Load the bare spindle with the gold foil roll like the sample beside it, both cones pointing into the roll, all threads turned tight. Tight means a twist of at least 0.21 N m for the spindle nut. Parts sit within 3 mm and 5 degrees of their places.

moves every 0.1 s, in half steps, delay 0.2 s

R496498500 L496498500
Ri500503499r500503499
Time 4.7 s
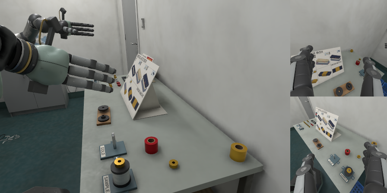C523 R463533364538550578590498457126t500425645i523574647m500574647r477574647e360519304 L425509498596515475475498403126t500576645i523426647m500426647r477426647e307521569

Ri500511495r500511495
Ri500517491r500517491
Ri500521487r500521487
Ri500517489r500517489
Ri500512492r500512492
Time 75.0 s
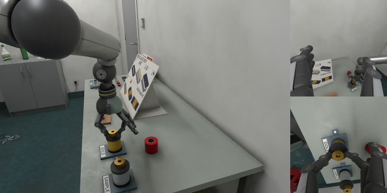C523 R468597399500600500599500515036t500472645i523586641m500526647r477588641e463502330 L424465462598515488488498401126t500576645i523426647m500426647r477426647e297477517

R496498500500482500500i500511492r500507495e504492504
R496498500500440498500t500501500r500505496
R498498500500406498500i500505496r500504496
R498498500500394500500r500506495
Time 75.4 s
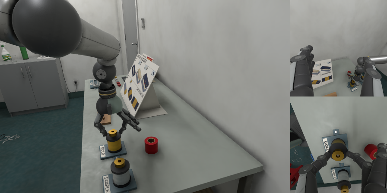C523 R468597399500600500594500535041t500469645i523601631m500528647r477597634e464500331 L424465462598515488488498401126t500576645i523426647m500426647r477426647e297477517

R498498500500390500500
R498498500500390500500
R498496500500392500500e505486509
R498496500500392498500
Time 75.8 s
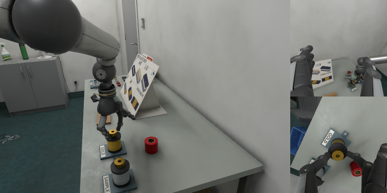C523 R468597399500600500537500593041t500470645i523602630m500528647r477603629e464499331 L424465462598515488488498401126t500576645i523426647m500426647r477426647e297477517

R496498500500392498500
R496500498498390500500
R498498500498388500500
R498498500500390498500
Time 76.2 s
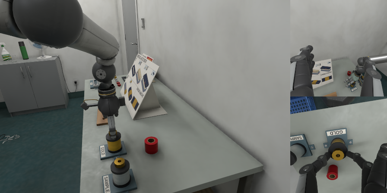C523 R467597399500600500458500591041t500470645i523602630m500528647r477603629e465497332 L424465462598515488488498401126t500576645i523426647m500426647r477426647e297477517

R496498498500390498500e503488506
R496498498500392500500
R498498500500392500500
R498498500500392500500
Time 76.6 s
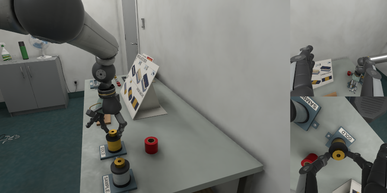C523 R467597399500600500402500519041t500470645i523602630m500528647r477603629e465495332 L424465462598515488488498401126t500576645i523426647m500426647r477426647e297477517

R498498500500392498500
R498498498500392498500e505484511
R498498498500390500500
R498496500500392500500
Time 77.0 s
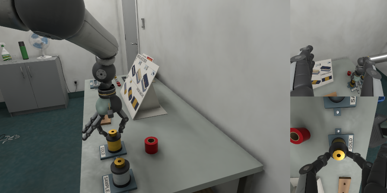C523 R467597399500600500414500449041t500470645i523602630m500528647r477603629e466492333 L424466462598515488488498401126t500576645i523426647m500426647r477426647e297477517

R498498498500390498500
R498498500500390498500
R498498498498390498500
R498498500500390500500
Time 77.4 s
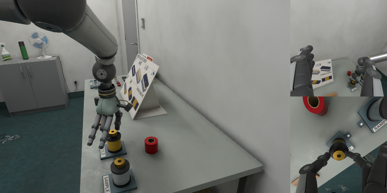C523 R467597399500600500489500401041t500470645i523602630m500528647r477603629e466490333 L424465462598515488488498401126t500576645i523426647m500426647r477426647e297477517

R498498500500390500500e503486510
R498498500500392498500
R498498500500390498500t500504500m500497500
R498500500500392500500t500507500m500494500
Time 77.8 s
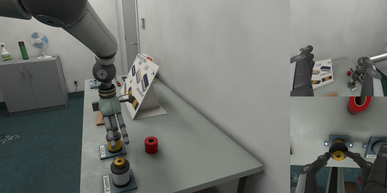C523 R468597399500600500567500426041t500470645i523602630m500528647r477603629e467488335 L424465462598515488488498401126t500576645i523426647m500426647r477426647e297477517

R500498500500408500500t500510500m500490500
R498498500500450500500t500512500m500489500
R498498500500486500500t500503499m500496499
R498498498t500507497i500498502m500491496r500497502
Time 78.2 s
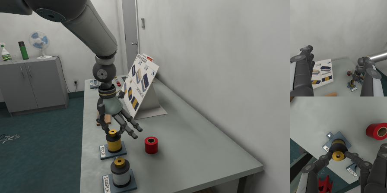C523 R468597399500600500595500469027t500476646i523602630m500521647r477603629e467487336 L424465462598515488488498401126t500576645i523426647m500426647r477426647e297477517

Rt500512495i500495504m500482492r500494505
Rt500514494i500492506m500480491r500494505
R498498498500504498500t500516494i500493505m500478491r500494505
R498496498500538500500i500494505m500479492r500494505
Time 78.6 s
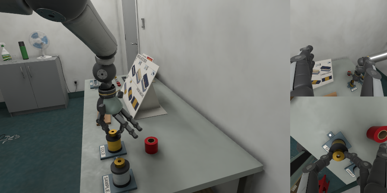C523 R468597399500600500595500470024t500477645i523597634m500519646r477598633e467487336 L424465462598515488488498401126t500576645i523426647m500426647r477426647e297477517

R498496498500582500500i500493504r500493505e500506502
R498496498500602500500i500493504r500493505
R496496498500608500500i500493504
R496496498500610500500i500493504r500495503
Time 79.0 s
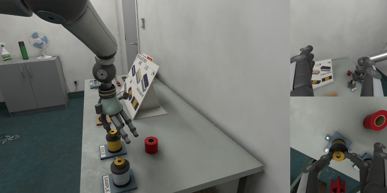C523 R468597399500600500569500427024t500478645i523589639m500519646r477591639e467488335 L424466462598515488488498401126t500576645i523426647m500426647r477426647e297477517

R496496500500608500500i500493504r500497502e500506502
R496496500500606500500i500493504
R496496500502608500500i500495502r500498501
R496496502502608500500
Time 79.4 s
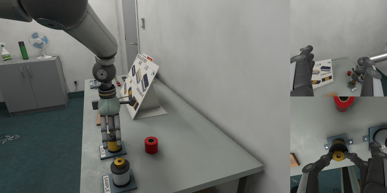C523 R468597399500600499482499402024t500478645i523581644m500520646r477587641e467490334 L424465462598515488488498401126t500576645i523426647m500426647r477426647e297477517

R496496502500608500500
R496496502500608500500i500499500r500498501e500506504
R496496504502610500500
R496496504502608500500
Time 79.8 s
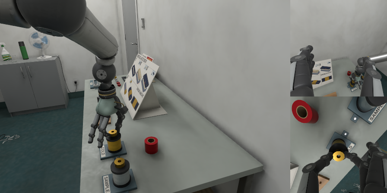C523 R467597398500600499416500446024t500478645i523578645m500520646r477584643e466492333 L424465461598515488488498401126t500576645i523426647m500426647r477426647e297477517

R496496504502610500500
R498496504500610500500
R498496504500610500500e500506504
R500496504502608500500
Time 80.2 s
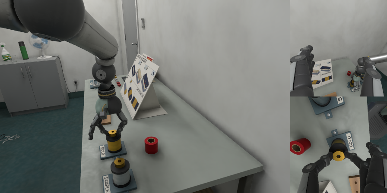C523 R467597398500600500401500516024t500478645i523577645m500520646r477583643e465495332 L424465461598515488488498401126t500576645i523426647m500426647r477426647e297477517

R500496504502608500500
R500496504500608500500
R502496504500610500500
R502494504500610498500e500506504
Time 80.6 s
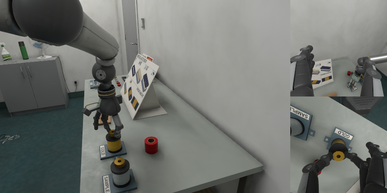C523 R467597399499600500452500588024t500478645i523577645m500520646r477583643e465497332 L424465461598515488488498401126t500576645i523426647m500426647r477426647e297477517

R502494502500612498500
R504496502500610500500
R504496502502610500500
R504494500502610498500e500502502
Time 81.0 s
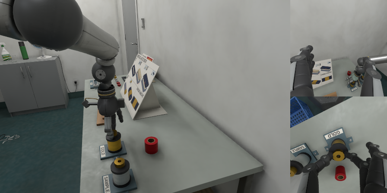C523 R467597399499600500524501597024t500478645i523577645m500519646r477583643e464499331 L424465462598515488488498401126t500576645i523426647m500426647r477426647e297477517

R504494500500608498500
R502496498500608500500
R502494498500606500500t500513496m500482493r500499500
R502494498500574500500t500506499m500492498
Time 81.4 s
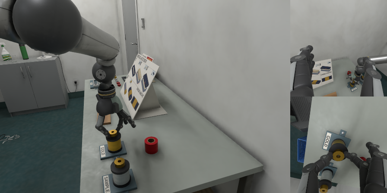C523 R467597399500600500587500549024t500477645i523577645m500519646r477583643e464500331 L424465462598515488488498401126t500576645i523426647m500426647r477426647e297477517

R502496498500534500500t500499500m500501500r500501500
R500496498r500501500
Rt500500499m500501500
Rt500500499m500501500
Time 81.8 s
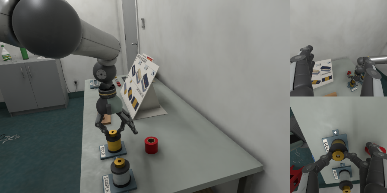C523 R468597399500600500599500516028t500475646i523577645m500520646r477584643e464501331 L424465462598515488488498401126t500576645i523426647m500426647r477426647e297477517

Rt500499499i500503499m500503500r500502499
Rt500495500i500508496m500507500r500506496
Rt500494500i500513493m500507500r500509494
Ri500514492r500509494
Rt500498500i500512492r500511492
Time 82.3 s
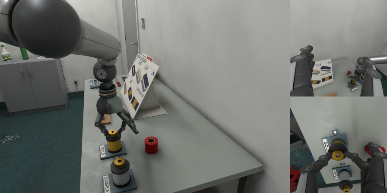C523 R468597399500600500599500516037t500471645i523584642m500526646r477588640e464501331 L424465462598515488488498401126t500576645i523426647m500426647r477426647e297477517

R498498500500476498500i500510493r500510492
R498498500500434498500t500501500i500508494r500508493
R496498500500404500500e504490504
R496498500500394500500i500504497r500503497
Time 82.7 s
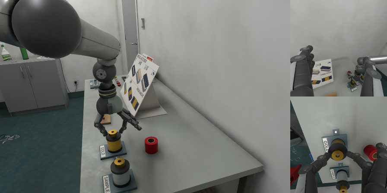C523 R468597399500600500592500539041t500469645i523597633m500528647r477599632e464501330 L424465462598515488488498401126t500576645i523426647m500426647r477426647e297477517

R498496500500394500500i500503497
R498498500500396500500
R498498500500396498500i500502499e505488511
R498498500500394498500
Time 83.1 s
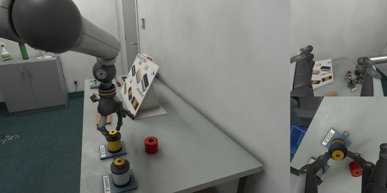C523 R468597399499600500536500593041t500470645i523601630m500528647r477602629e464499331 L424465462598515488488498401126t500576645i523426647m500426647r477426647e297477517

R498496500500394498500
R496498498498396500500
R496498498498394500500
R496498500500394500500
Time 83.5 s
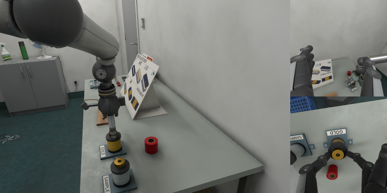C523 R467597399500600500457500591041t500470645i523603629m500528647r477602629e465497332 L424465462598515488488498401126t500576645i523426647m500426647r477426647e297477517

R498498500500394500500
R498498498500394498500e503488506
R498498498500392498500
R498498498500394500500
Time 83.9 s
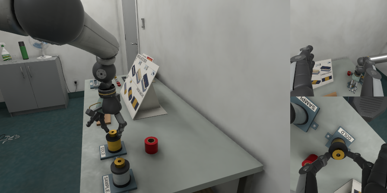C523 R467597399500600500405500532041t500470645i523603629m500528647r477602629e465495332 L424465462598515488488498401126t500576645i523426647m500426647r477426647e297477517

R496498500500396500500
R496498500500394500500
R498498500500392498500e505486513
R498498498500394498500
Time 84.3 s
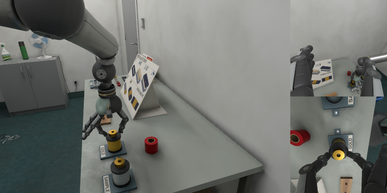C523 R467597399499600500411499453041t500470645i523603629m500528647r477602629e466493333 L424465462598515488488498401126t500576645i523426647m500426647r477426647e297477517

R498498498500394500500
R498498498500396500500
R500498500500394498500
R498498500500392498500
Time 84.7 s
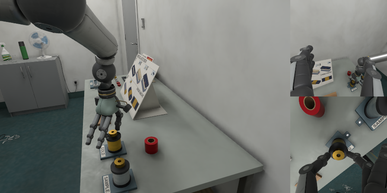C523 R467597399500600500472500404041t500470645i523603629m500528647r477602629e466491333 L424465462598515488488498401126t500576645i523426647m500426647r477426647e297477517

R498498500500394500500t500504500m500497500e503490510
R498498500500394500500t500507500m500493500
R498498500500420498500t500510500m500490500
R498498500500460498500t500511500m500488500
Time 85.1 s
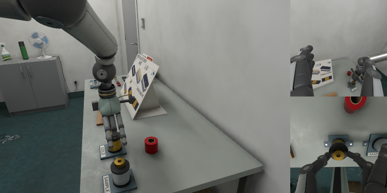C523 R468597399499600500550500414036t500472645i523603629m500526647r477602629e467489334 L424465462598515488488498401126t500576645i523426647m500426647r477426647e297477517

Rt500504499i500499501m500495499r500500501
R498498498t500512495i500497503m500481492r500498502
Rt500522490i500494505m500467483r500495505
R498498498500522500500t500526487i500493506m500462478r500494505
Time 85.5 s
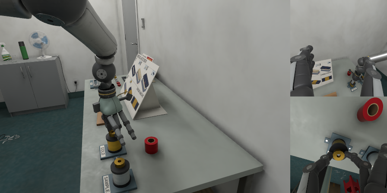C523 R468596399500600500565500424027t500477645i523602630m500521647r477602629e467488334 L424465462598515488488498401126t500576645i523426647m500426647r477426647e297477517

R496498498500562500500t500528488i500493505m500462479r500494505
R494496497500588502500i500494505r500494505e500504502
R492496497500596502500i500493505r500494505
R492496497500598500500t500525488i500493504r500493505
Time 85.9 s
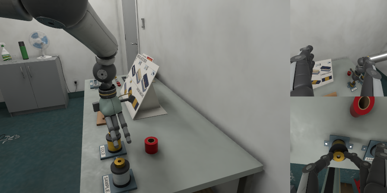C523 R468597399500600500531500405023t500479644i523594636m500520646r477596635e467489334 L424466462598515488488498401126t500576645i523426647m500426647r477426647e297477517

R490496499500596500500
R490496499500598502500i500495503
R490496501502598502500i500493504r500497502
R492496503502598500500e500506504
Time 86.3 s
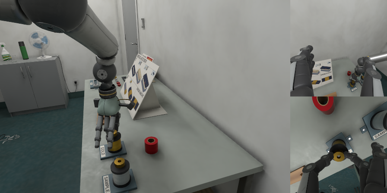C523 R468597398500600500460500408023t500479644i523587641m500519646r477589640e466491333 L424465461598515488488498401126t500576645i523426647m500426647r477426647e297477517

R491496505500596500500r500497502e501502508
R491496505502598500500
R493496507502598500500
R495496508502596500500
